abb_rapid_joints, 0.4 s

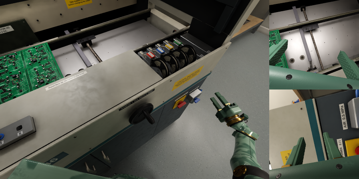R joints 31 7 39 42 -106 76 -52, 603 -338 736, 89 45 0, 0 0 -100, 40. L joints -33 129 58 98 -118 89 33, 588 340 1184, 56 17 -81, 29 -96 0, 110. Torso joints 290. Camera 157 14 1316, 58 11 -81, 19 -98 0
T_ROB_R: MoveAbsJ [30.9,6.8,38.8,41.7,-106.3,75.8,-51.7], vmax, fine, tool0;
T_ROB_R: g_MoveTo 40.0;
T_ROB_L: MoveAbsJ [-33.0,129.0,58.3,98.0,-118.0,88.7,33.5], vmax, fine, tool0;
T_ROB_L: g_MoveTo 110.0;
Set_torso [290.3];

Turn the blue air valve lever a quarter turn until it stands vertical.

T_ROB_R: MoveAbsJ [27.4,8.7,29.7,47.6,-95.3,71.0,-48.2], vmax, fine, tool0;
T_ROB_L: MoveAbsJ [-27.2,129.7,59.2,96.5,-116.5,93.4,29.3], vmax, fine, tool0;
Set_torso [256.8];
